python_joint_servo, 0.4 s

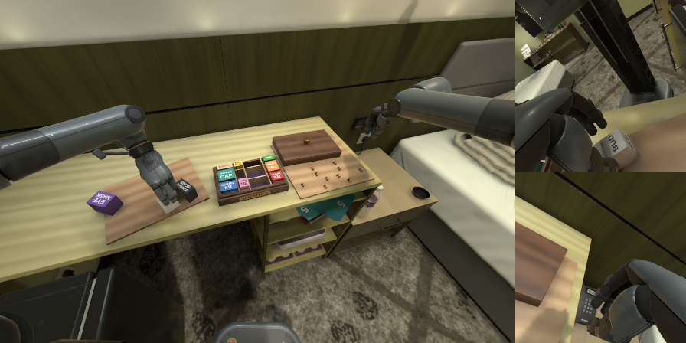R joints 86 72 -99 72 96 -38 21, 729 -419 141, -1 1 -100, 100 0 -1, 13, tips 17 32 124, 25 62 125, 6 62 124, -13 40 66. L joints 59 78 -63 96 126 -90 -105, 478 299 79, 0 -1 -100, 69 73 0, 43, tips 17 -17 124, 26 -76 125, 6 -77 125, -13 -40 67. Torso joints 664. Base. Camera 130 1 559, 69 1 -73, 2 -100 0
right.servo_j([1.501, 1.249, -1.723, 1.263, 1.675, -0.664, 0.372])
right.gripper.move(0.013)
right.move_thumb(0.017, 0.032, 0.124)
right.move_index(0.025, 0.062, 0.125)
right.move_middle(0.006, 0.062, 0.124)
right.move_ring(-0.013, 0.040, 0.066)
left.servo_j([1.028, 1.356, -1.098, 1.683, 2.204, -1.578, -1.826])
left.gripper.move(0.043)
left.move_thumb(0.017, -0.017, 0.124)
left.move_index(0.026, -0.076, 0.125)
left.move_middle(0.006, -0.077, 0.125)
left.move_ring(-0.013, -0.040, 0.067)
torso.move(0.664)
base.move(0.000, 0.000, 0.000)

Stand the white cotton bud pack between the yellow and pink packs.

right.servo_j([1.500, 1.246, -1.723, 1.261, 1.675, -0.663, 0.372])
right.move_ring(-0.013, 0.040, 0.067)
left.servo_j([1.025, 1.348, -1.134, 1.677, 2.194, -1.544, -1.849])
left.move_ring(-0.013, -0.040, 0.066)
torso.move(0.666)
